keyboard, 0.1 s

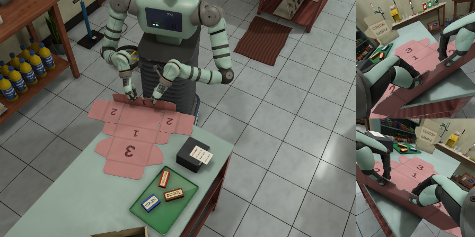R -196 1309 1096, 40 91 -8, -20 0 -98, 0, tips 12 34 104, 18 43 105, 2 43 106. L -114 1309 1078, -40 91 10, 26 0 97, 0, tips 13 -32 104, 18 -41 105, 2 -41 105. Base. Camera 2180, 1 80 59, 100 -2 0

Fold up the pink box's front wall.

R> a1 f3 w1 i1 q1 L> a1 f2 w2 i1 q1
